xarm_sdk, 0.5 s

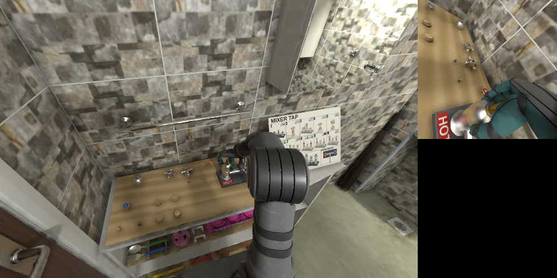R 487 -75 103, 0 -1 -100, 82 57 0, 35, tips 12 13 104, 20 61 106, 5 61 105. Camera 22 136 668, 75 -21 -63, -27 -96 0
arm.set_servo_cartesian([486.8, -75.0, 102.8, -179.8, 0.3, 125.0])
arm.set_gripper_position(373)
arm.move_thumb(12.3, 13.1, 104.4)
arm.move_index(20.0, 61.0, 105.7)
arm.move_middle(5.1, 61.2, 105.4)

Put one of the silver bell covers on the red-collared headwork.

arm.set_servo_cartesian([486.6, -74.7, 105.7, -179.8, 0.3, 125.0])
arm.set_gripper_position(418)
arm.move_thumb(12.2, 10.8, 104.5)
arm.move_index(20.5, 63.6, 105.8)
arm.move_middle(5.2, 63.9, 105.8)
